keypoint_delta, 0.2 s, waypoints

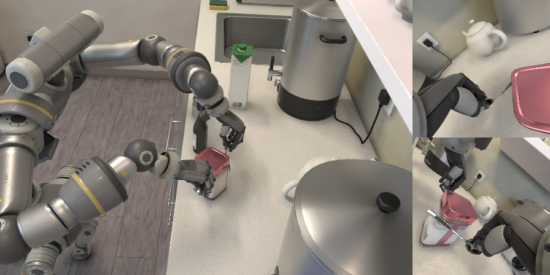R 22 729 688, 32 94 7, 93 -33 17, 0, tips 14 31 103, 18 39 105, 4 40 103, -11 38 102, -24 40 92. L 92 740 851, -11 99 -9, -99 -11 2, 0, tips 13 -33 104, 18 -43 105, 4 -43 105, -10 -37 102, -23 -39 92. Camera 824, 2 64 77, 100 -4 0

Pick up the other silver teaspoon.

R500495500500499500500499500t503526488i497481489m500492495r500500500l500500500 L500494500499501499499501499t503475488i498520489m501514490r501501499l500500500
